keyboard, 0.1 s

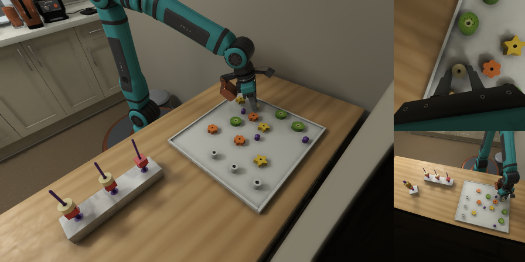R 201 515 669, 34 94 -7, -19 0 -98, 37. Camera 540, -4 70 72, 100 6 0

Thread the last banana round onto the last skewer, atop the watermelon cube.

> x1
